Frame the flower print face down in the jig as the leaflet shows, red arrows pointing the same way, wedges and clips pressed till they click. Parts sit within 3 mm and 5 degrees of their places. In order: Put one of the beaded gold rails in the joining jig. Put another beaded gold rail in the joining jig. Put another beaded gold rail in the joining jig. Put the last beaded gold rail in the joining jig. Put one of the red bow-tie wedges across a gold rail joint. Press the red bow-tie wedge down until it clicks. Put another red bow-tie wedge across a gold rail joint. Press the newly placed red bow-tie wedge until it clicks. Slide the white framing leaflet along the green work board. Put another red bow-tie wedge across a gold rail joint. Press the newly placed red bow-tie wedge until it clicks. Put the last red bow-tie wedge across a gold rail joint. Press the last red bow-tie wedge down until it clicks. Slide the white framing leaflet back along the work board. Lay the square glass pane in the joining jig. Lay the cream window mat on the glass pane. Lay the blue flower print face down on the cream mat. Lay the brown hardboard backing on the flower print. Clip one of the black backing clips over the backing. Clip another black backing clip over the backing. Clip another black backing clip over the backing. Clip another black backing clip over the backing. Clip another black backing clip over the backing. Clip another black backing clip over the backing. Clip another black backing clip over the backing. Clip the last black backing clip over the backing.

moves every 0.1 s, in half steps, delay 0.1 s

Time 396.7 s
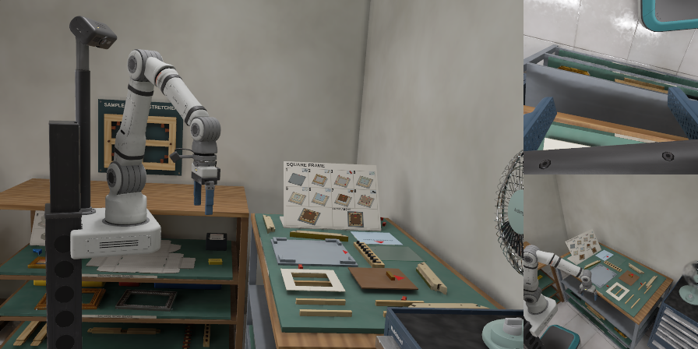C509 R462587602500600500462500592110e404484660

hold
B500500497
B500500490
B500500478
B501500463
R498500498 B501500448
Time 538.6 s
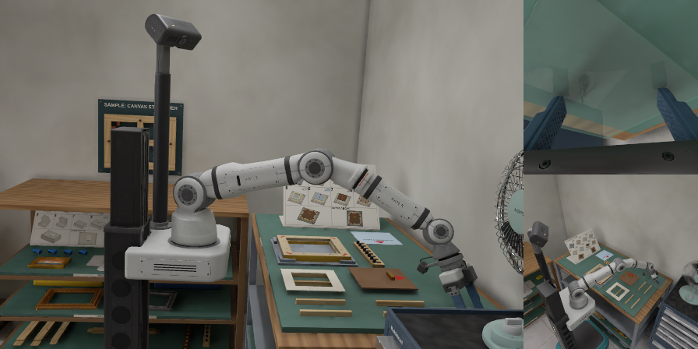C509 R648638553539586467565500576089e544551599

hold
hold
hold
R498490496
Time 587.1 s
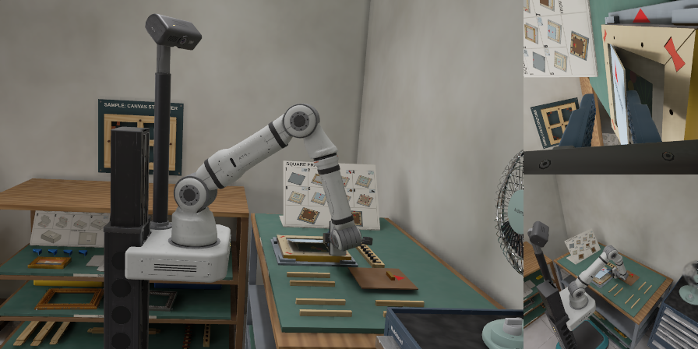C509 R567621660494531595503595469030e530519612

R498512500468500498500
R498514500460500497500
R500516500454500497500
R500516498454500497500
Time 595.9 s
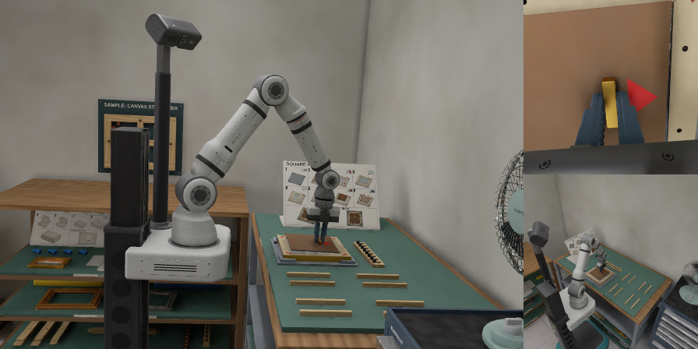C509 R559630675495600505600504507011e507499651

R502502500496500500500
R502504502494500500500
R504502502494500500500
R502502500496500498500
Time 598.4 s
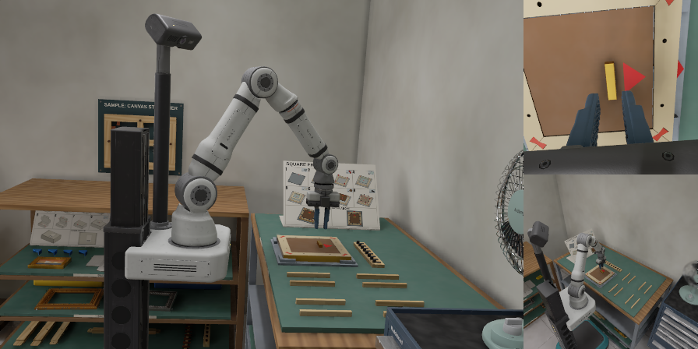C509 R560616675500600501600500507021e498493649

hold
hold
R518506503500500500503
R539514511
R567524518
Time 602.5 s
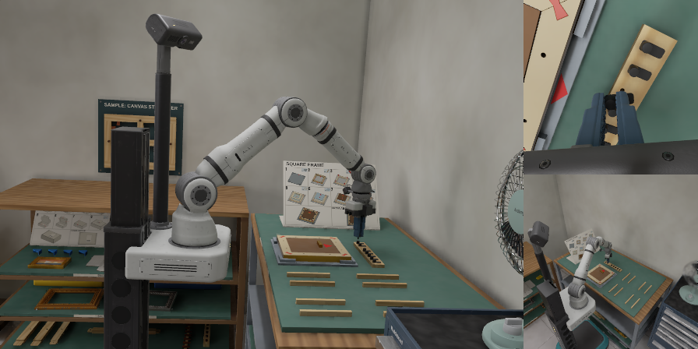C509 R596626687501600500579500561010e524515658

R476498500500408500500
R476500500500410500500
R474500500498410500500
R476500502498410500500
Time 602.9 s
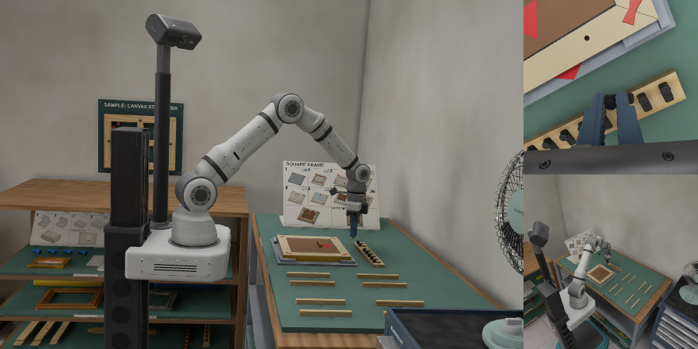C509 R591625687501600500526499596010e521512658

R476500502498408500500
R476500500500408502500
R474500500500408502500
R476500500500410500500
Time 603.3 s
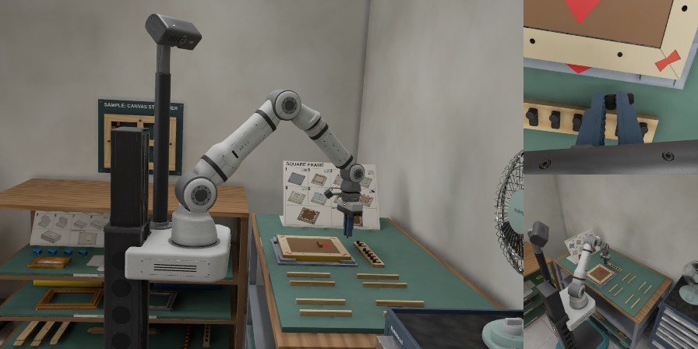C509 R586625687500600500462500593010e518510658

R476500502500410500500
R474500500498408500500
R476500500498408500500
R476500502500412500500
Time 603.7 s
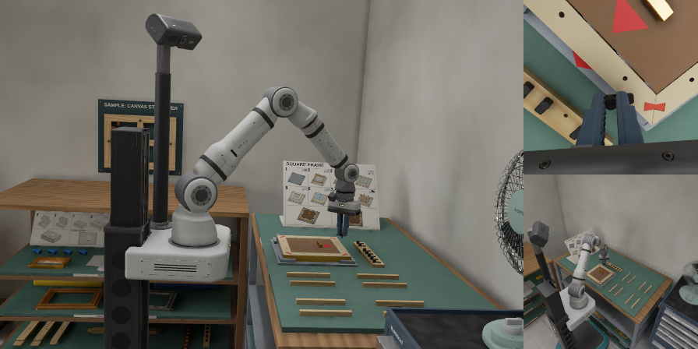C509 R581626688501600500414501551010e516507658

R478500503500418500500
R482500501500434500500
R488500499500454500500
R494500500500476500500
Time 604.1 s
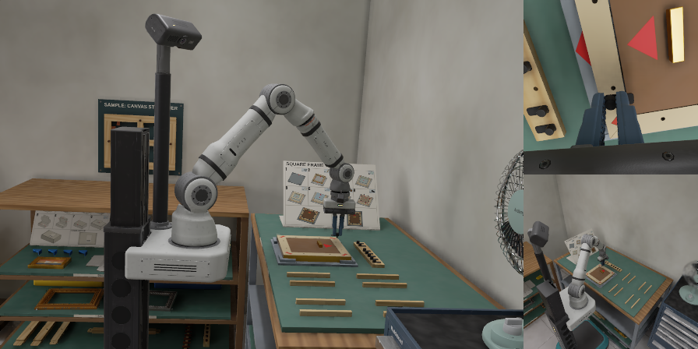C509 R576626688501600500400501500010e513505658

hold
hold
hold
R500510498498500502500
R500522496
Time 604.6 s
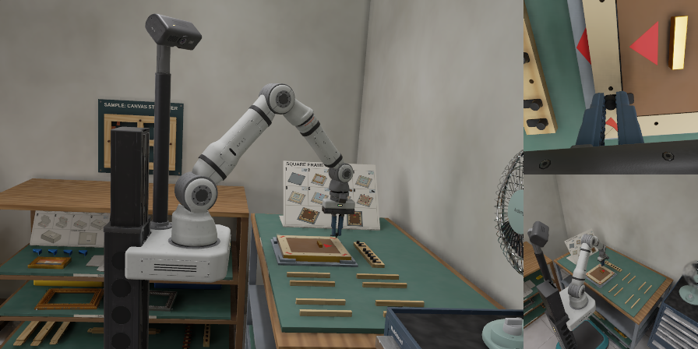C509 R576626688501600500400501494010e513505658

R500528498
R498524498
R498516500
R500512500
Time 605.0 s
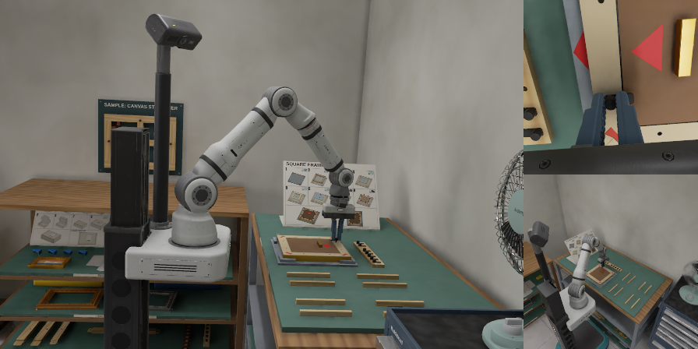C509 R576631688500600499400500494010e515507659

R500506500500500502500
hold
hold
R500510498
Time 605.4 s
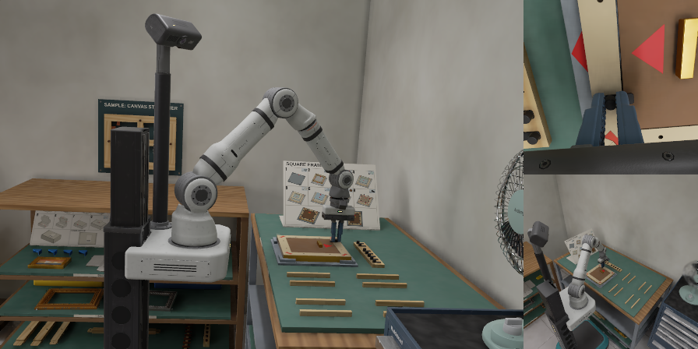C509 R576632688499600499400499494010e516508659

R500518498
R500526498
R500532498
hold
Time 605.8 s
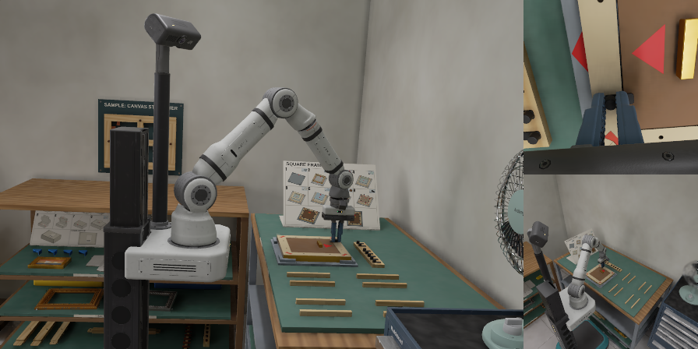C509 R576632688500600500400500494010e516508659

R498532498
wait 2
R498524498
R498516498
R498508498
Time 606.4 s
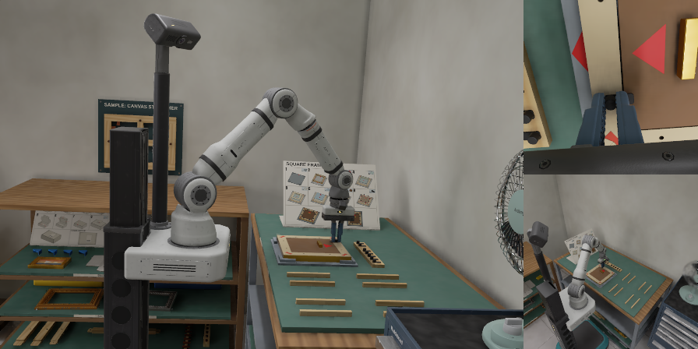C509 R576632688500600500400500494010e516508659

R498502498500500500513
R498500498
hold
hold
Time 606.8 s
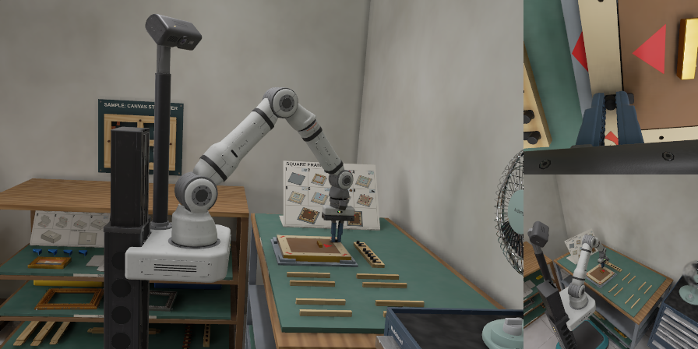C509 R576632688500600500400500493013e516508659

R500500500
hold
R500498500
R502482502
R510466507
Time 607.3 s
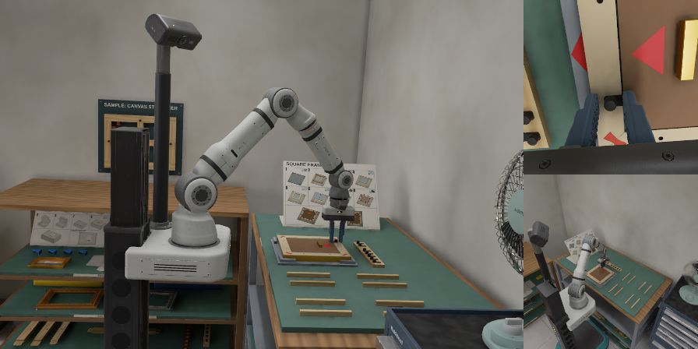C509 R576632687500600500400500494023e516508659

R539468522
R570486540
R591506554
R591516554
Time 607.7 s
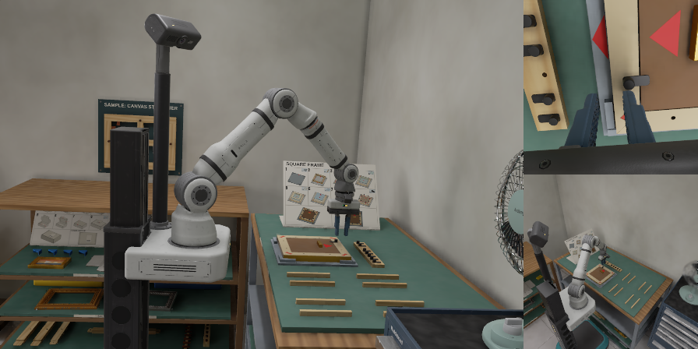C509 R583626692500600500400500494023e517510660

R571516543
R550512529
R525504516
R508500504
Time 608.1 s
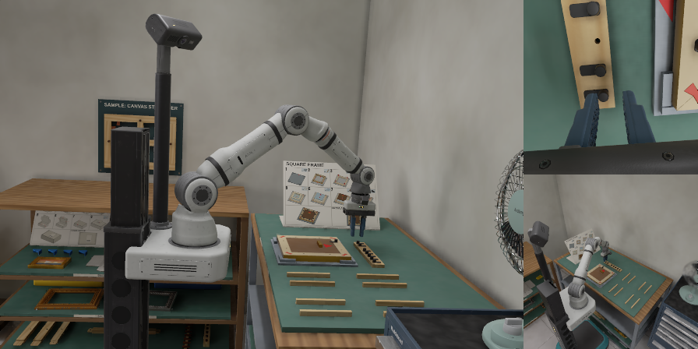C509 R598629701499600500400499493023e527523666

hold
hold
R500514502
R500528502
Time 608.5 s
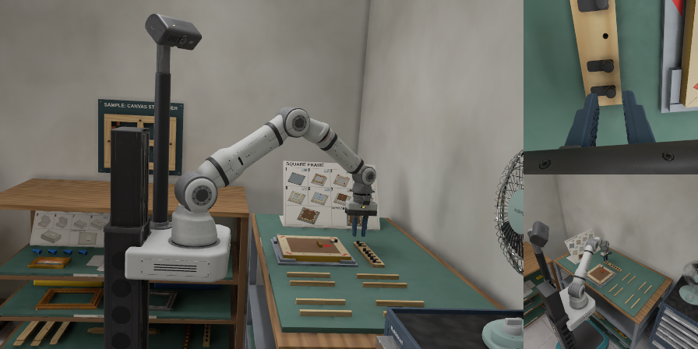C509 R599629701500600500400500493023e527524666

R500536502
R500530500500500498500
R500518500
hold
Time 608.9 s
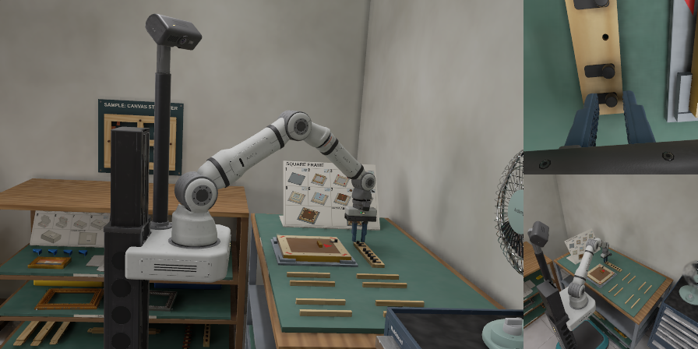C509 R600636702500600500400500493023e529527667

hold
R500500500500500500477
hold
hold
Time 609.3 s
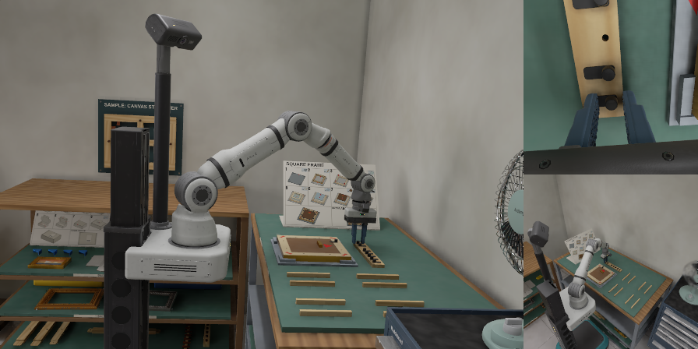C509 R600636702501600500400501493022e529527667

hold
hold
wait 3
R500480500
R496460500500502500500
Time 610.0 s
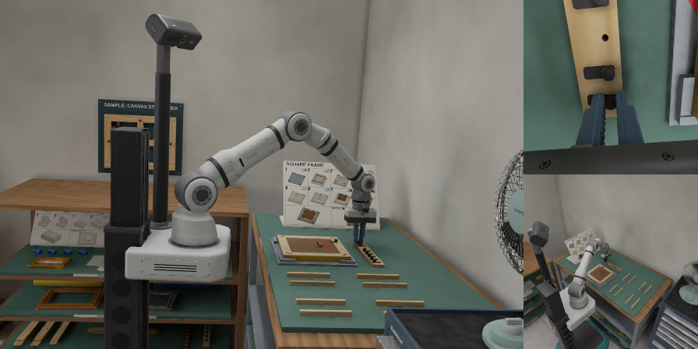C509 R599636702501600500400500493010e529527667

R484444499502512500500
R468446498500528500500
R452464499500556500500
R438486498500580500500
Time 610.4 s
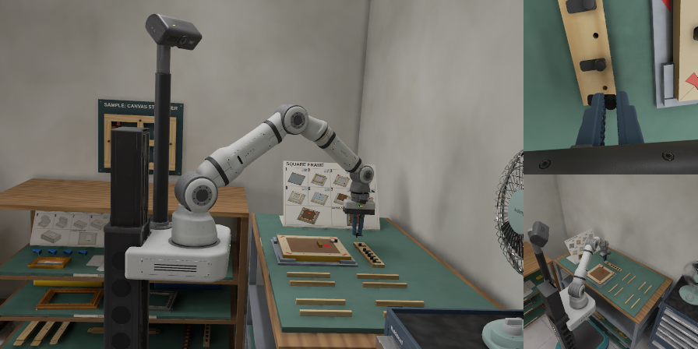C509 R596627701501600500400501503010e525520666

R428498495500590502500
R426500495502592502500
R424500497502594500500
R422502497500594500500
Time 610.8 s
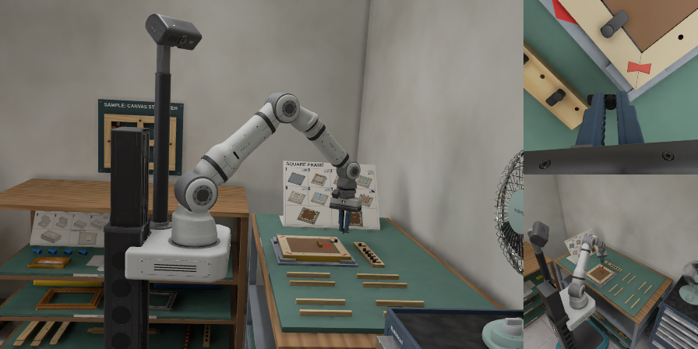C509 R583625701500600500419500559010e517511665

R424500497500592500500
R430500498500586500500
R444500496500568502500
R460502497500548502500
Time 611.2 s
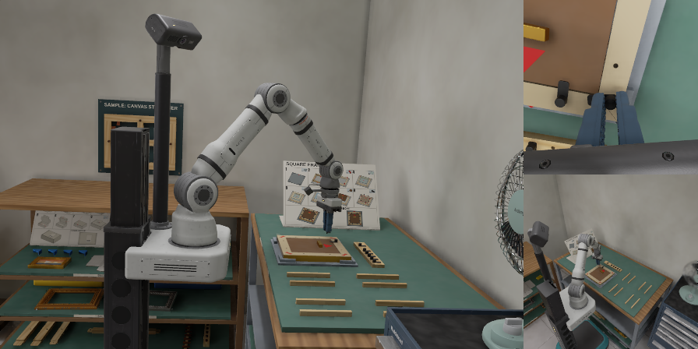C509 R567626700501600500471500596010e508504664

R480502499500526500500
hold
hold
hold
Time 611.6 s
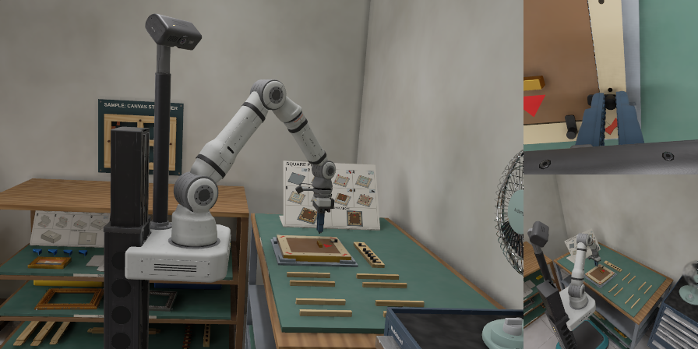C509 R562626700501600500493500600010e506502664

hold
R500512500502498502500
R500522498502498504500
R500526498
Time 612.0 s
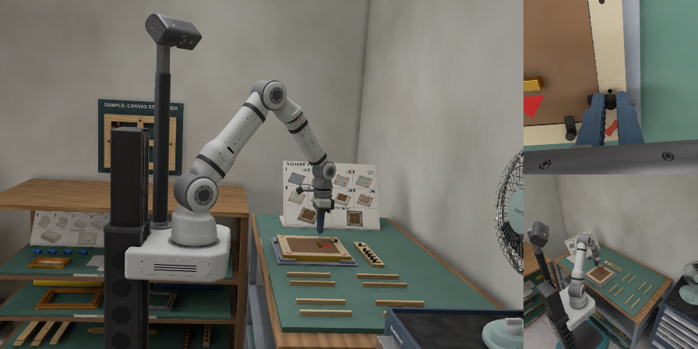C509 R562627700500600500492500600010e506502664

R500522500
R500518500
R500512500
R500506500
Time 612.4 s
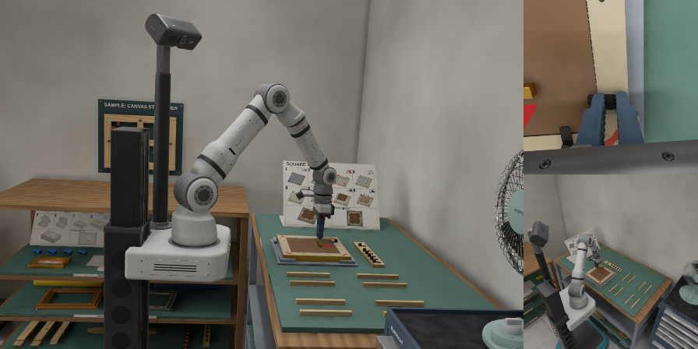C509 R562632700499600500492499600010e509505665

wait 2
R500512500
R500518500
R500526500
R500532500
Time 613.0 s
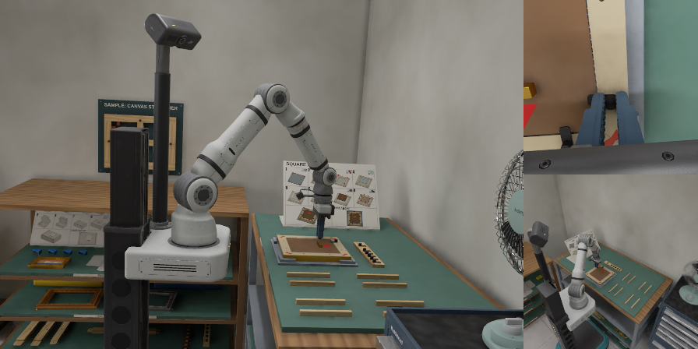C509 R562632700499600501492499600010e509505665

R500532500
hold
hold
R500524500
R500516500
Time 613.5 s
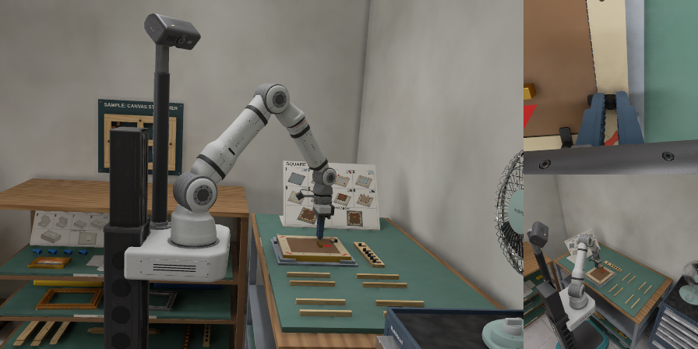C509 R562632700499600501492499600010e509506666

R500508500
R500502500500500500513
hold
hold
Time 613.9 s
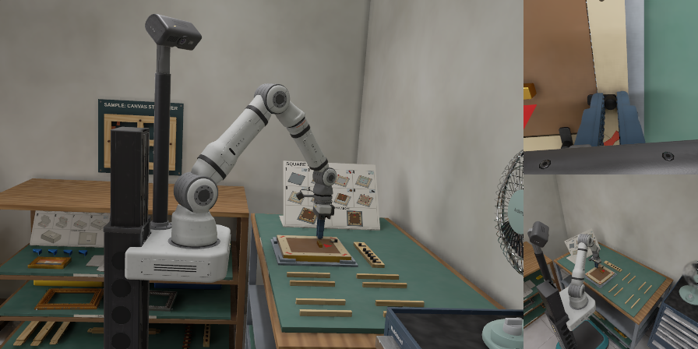C509 R562632700499600501492499600016e509505665

hold
R500498498
R502484498
R510468497
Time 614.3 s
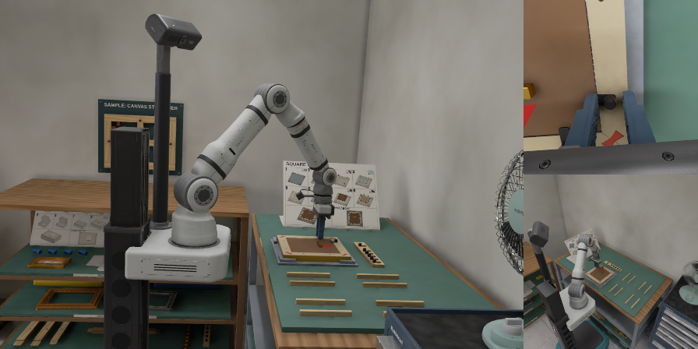C509 R562632700499600501492499600023e509505665

R541466493
R575480489
R603500487
R613510483
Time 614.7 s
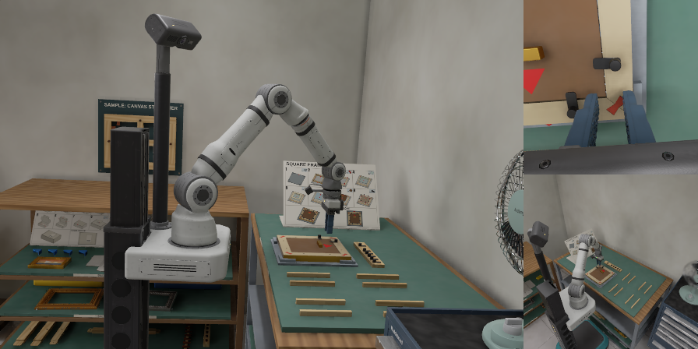C509 R573626698499600501492499600023e511505663

R611514483500502498500
R603514485
R579512489
R555508491
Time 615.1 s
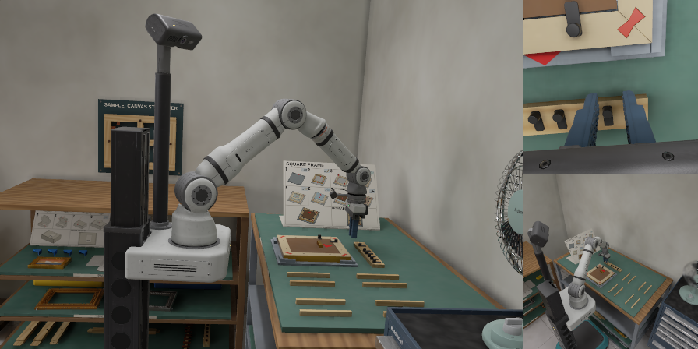C509 R595629695499600501493499600023e523517662

R526502496
hold
hold
hold
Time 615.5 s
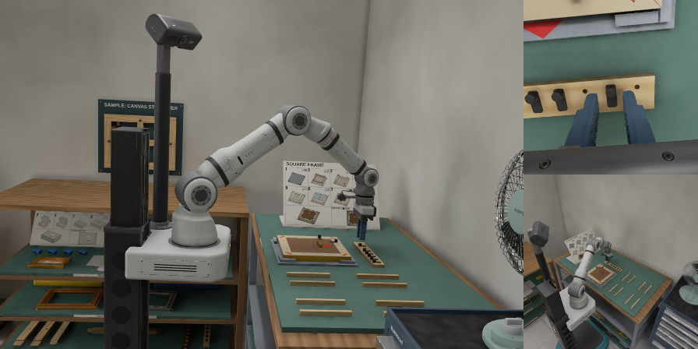C509 R600630694500600501493499600023e528522662

R500514500498500498500
R502526500
R500534502
R500530502
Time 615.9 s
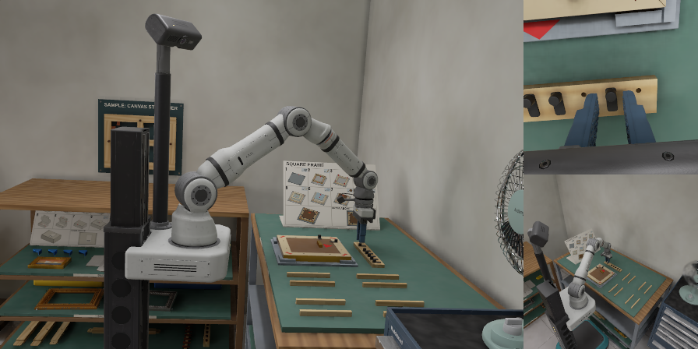C509 R600633694500600500493500600023e528523663

R498518500
hold
hold
R500500500500500500477
hold
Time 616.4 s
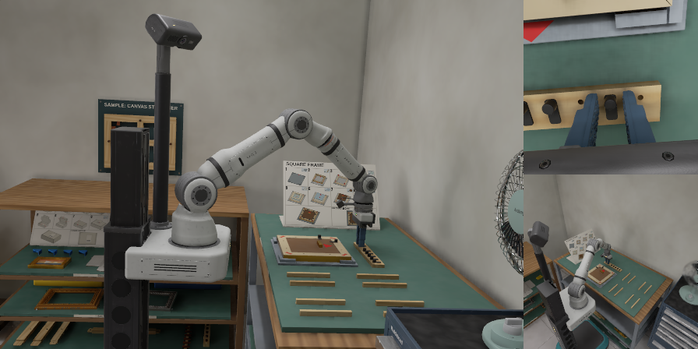C509 R600636694501600500493500600023e529525663

hold
hold
hold
hold
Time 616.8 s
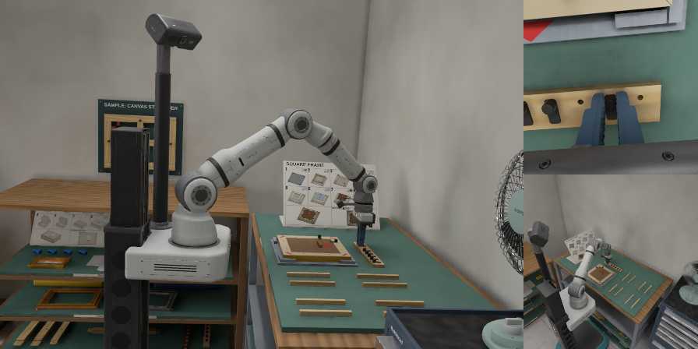C509 R600636694500600500493500600010e529525663

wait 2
R500482500
R496462500
R478446497
R452442495
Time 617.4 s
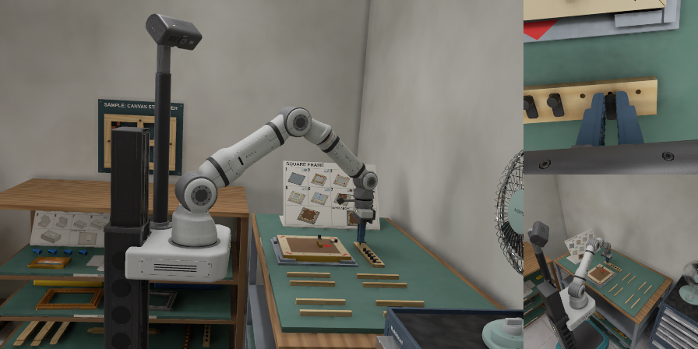C509 R599632694501600500493500600010e528523663

R420460491
R393484487
R379500484
R377500484
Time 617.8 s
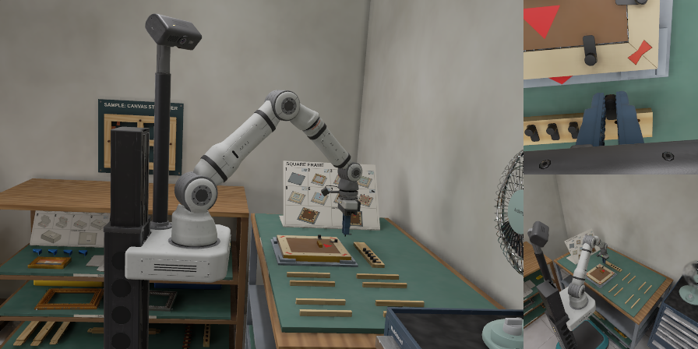C509 R582625692501600500493500600010e518510661

R377500484
R377502484
R377502484
R379500484
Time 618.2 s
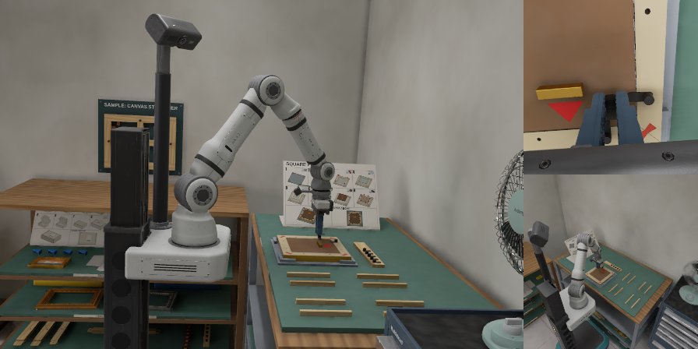C509 R557626689501600500493500600010e504499658

R383500485
R391500485
R413500488
R440500492
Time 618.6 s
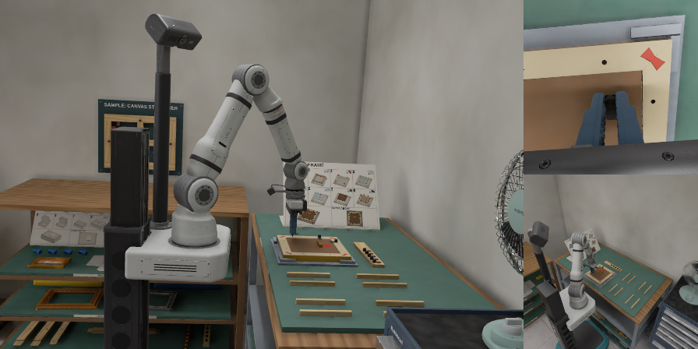C509 R533626685501600500493500600010e491491656

R470502496
hold
hold
hold
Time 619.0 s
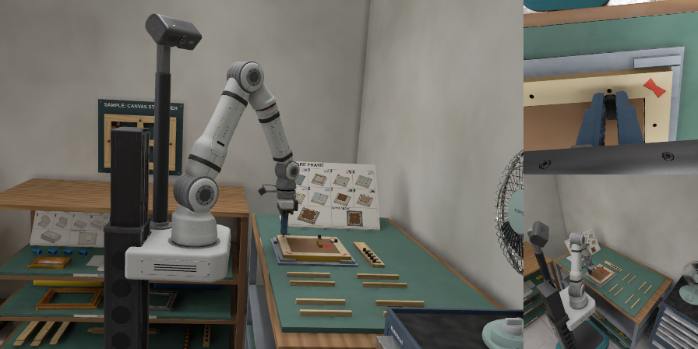C509 R527626685501600500493500600010e486489655

hold
R500512498500502500500
R502522498502502502500
R502526498
R502522498
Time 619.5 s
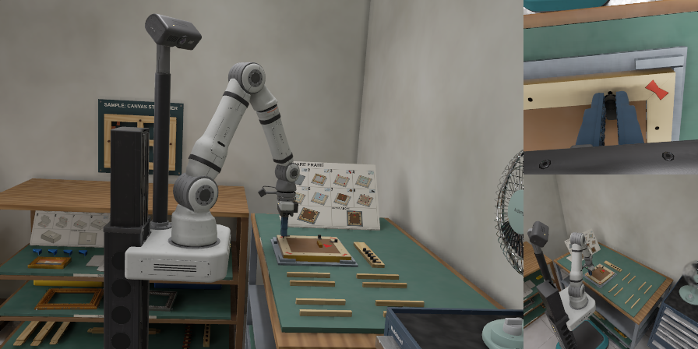C509 R528628684500600500494500600010e488490656

R498516500
R500512500
hold
R500506500
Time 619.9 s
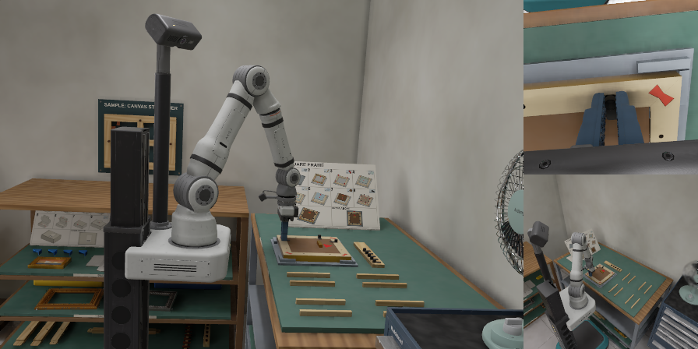C509 R528632684500600500494499600010e491492657

hold
hold
R500512500
R500518500
R500526500
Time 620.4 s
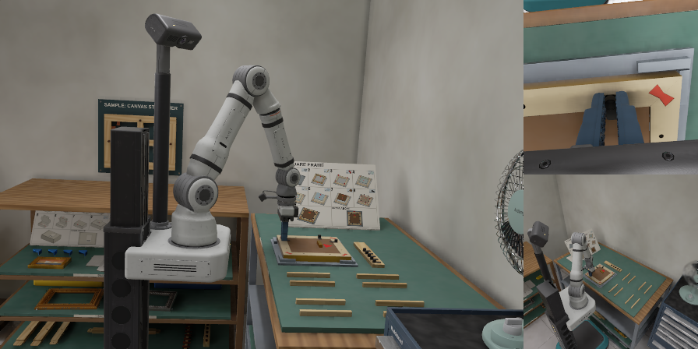C509 R528632684500600501494499600010e491492657

R500532500
hold
hold
R504502502
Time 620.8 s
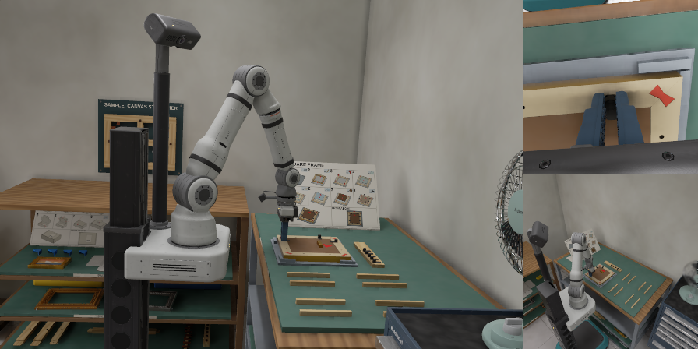C509 R528632684500600501494499600010e492492658

hold
hold
hold
hold
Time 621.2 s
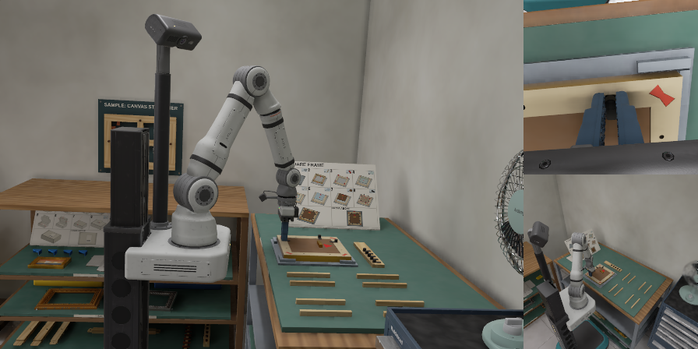C509 R528632684499600500494499600010e491492658

hold
R502504500500500498513
hold
hold
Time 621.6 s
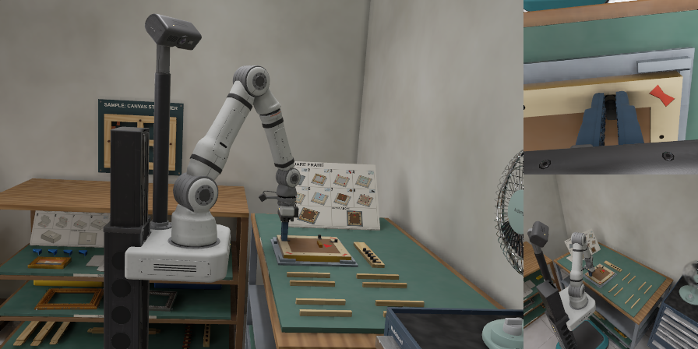C509 R528632684500600500494500600010e491492658

hold
R500496500
R502480500
R510464497
